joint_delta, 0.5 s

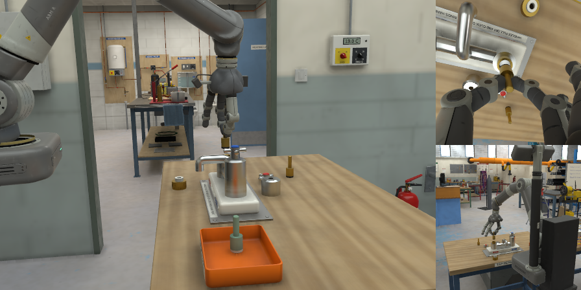R joints 7 27 12 93 -18 71 -112, 629 46 187, -1 12 -99, -8 99 12, 4, tips 0 -15 175, 30 95 176, 0 12 178, -30 94 176. Torso joints 791. Camera 304 -1018 349, 27 95 -19, 96 -28 -3

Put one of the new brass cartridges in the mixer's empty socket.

R499507499506503484507496t500529483i500500500m500454470r500500500
